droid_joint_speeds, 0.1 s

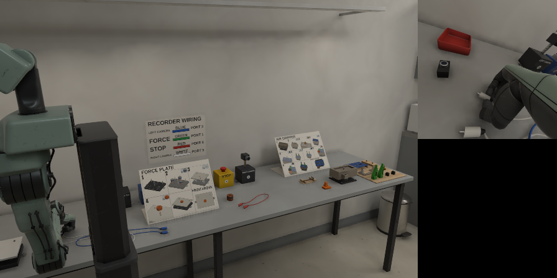R joints 90 21 79 -13 -63 39, 71 -659 818, 17 -11 -98, -54 -84 0, 3, tips 22 38 129, 25 68 131, 8 53 90, -14 48 80. Torso joints 671. Base. Camera -59 903 1707, -40 -87 -28, -90 43 -3

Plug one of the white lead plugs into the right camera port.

[0.00, -0.01, 0.01, 0.00, 0.00, 0.00, 1.00, 0.001, 0.033, -0.014, 0.012, -0.036, -0.012, 0.000, 0.000, -0.020, 0.000, 0.000, -0.026, 0.000, 0.000, 0.000, 0.00]
